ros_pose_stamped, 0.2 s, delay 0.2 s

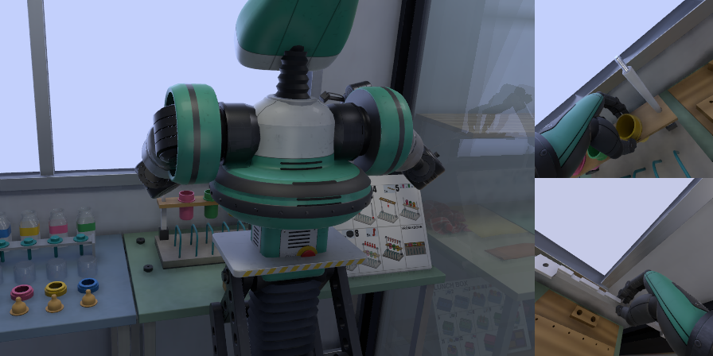R 577 -384 339, 16 -1 -99, 99 -4 16, 3, tips 15 38 124, 24 55 125, 6 56 125, -10 43 56, -22 41 51. L 570 -55 163, 0 -3 -100, -100 0 0, 44, tips 15 -16 124, 24 -75 126, 6 -74 125, -10 -43 56, -22 -42 51. Base. Camera -945 391 724, 89 -33 -31, -32 -94 6
right_pose: {position: {x: 0.5773, y: -0.3839, z: 0.3388}, orientation: {x: 0.718, y: 0.692, z: 0.053, w: 0.061}}
right_gripper: {position: 0.0028}
right_thumb: {thumb_x: 0.0153, thumb_y: 0.0378, thumb_z: 0.1242}
right_index: {index_x: 0.0241, index_y: 0.0548, index_z: 0.1254}
right_middle: {middle_x: 0.0061, middle_y: 0.0565, middle_z: 0.1246}
right_ring: {ring_x: -0.0104, ring_y: 0.0431, ring_z: 0.0562}
right_little: {little_x: -0.0219, little_y: 0.0415, little_z: 0.0511}
left_pose: {position: {x: 0.5704, y: -0.0553, z: 0.1629}, orientation: {x: 0.706, y: -0.708, z: 0.010, w: 0.009}}
left_gripper: {position: 0.0440}
left_thumb: {thumb_x: 0.0148, thumb_y: -0.0157, thumb_z: 0.1244}
left_index: {index_x: 0.0237, index_y: -0.0751, index_z: 0.1256}
left_middle: {middle_x: 0.0063, middle_y: -0.0742, middle_z: 0.1254}
left_ring: {ring_x: -0.0097, ring_y: -0.0427, ring_z: 0.0560}
left_little: {little_x: -0.0219, little_y: -0.0422, little_z: 0.0509}
base: {forward: 0.0000, left: 0.0000, turn_left: 0.000}

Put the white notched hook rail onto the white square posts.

right_pose: {position: {x: 0.5772, y: -0.3838, z: 0.3393}, orientation: {x: 0.718, y: 0.692, z: 0.053, w: 0.061}}
right_gripper: {position: 0.0000}
right_thumb: {thumb_x: 0.0188, thumb_y: 0.0579, thumb_z: 0.1162}
right_index: {index_x: 0.0212, index_y: 0.0428, index_z: 0.1205}
right_middle: {middle_x: 0.0054, middle_y: 0.0490, middle_z: 0.1211}
right_ring: {ring_x: -0.0105, ring_y: 0.0434, ring_z: 0.0560}
right_little: {little_x: -0.0214, little_y: 0.0410, little_z: 0.0514}
left_pose: {position: {x: 0.5703, y: -0.0553, z: 0.1628}, orientation: {x: 0.706, y: -0.708, z: 0.010, w: 0.009}}
left_gripper: {position: 0.0649}
left_thumb: {thumb_x: 0.0148, thumb_y: -0.0062, thumb_z: 0.1244}
left_index: {index_x: 0.0238, index_y: -0.0865, index_z: 0.1256}
left_middle: {middle_x: 0.0063, middle_y: -0.0866, middle_z: 0.1254}
left_ring: {ring_x: -0.0097, ring_y: -0.0404, ring_z: 0.0618}
left_little: {little_x: -0.0216, little_y: -0.0403, little_z: 0.0566}
base: {forward: 0.0000, left: 0.0001, turn_left: 0.000}
